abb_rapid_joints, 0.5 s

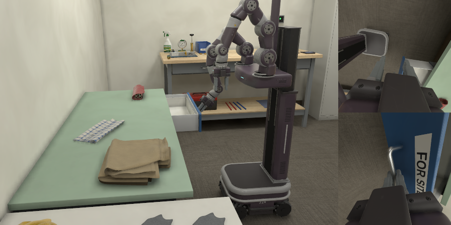R joints 2 45 79 72 -2 -56 -92, 385 -198 41, 64 0 -77, 77 1 64, 12. L joints 4 5 23 128 -1 25 86, 322 206 318, -1 1 -100, 100 -1 -1, 51. Torso joints 719. Base. Camera 745 1895 759, -6 -94 -32, -100 8 -2
T_ROB_R: MoveAbsJ [2.5,45.4,79.3,71.8,-1.7,-56.2,-91.8], vmax, fine, tool0;
T_ROB_R: g_MoveTo 11.8;
T_ROB_L: MoveAbsJ [3.6,4.6,22.6,128.2,-0.7,24.9,86.4], vmax, fine, tool0;
T_ROB_L: g_MoveTo 50.6;
Set_torso [718.7];
Set_base [0.0,0.0,0.0];

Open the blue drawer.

T_ROB_R: MoveAbsJ [3.0,44.2,82.6,74.5,-1.9,-60.2,-91.2], vmax, fine, tool0;
T_ROB_R: g_MoveTo 6.1;
T_ROB_L: MoveAbsJ [3.7,4.5,22.6,128.4,-0.7,24.7,86.3], vmax, fine, tool0;
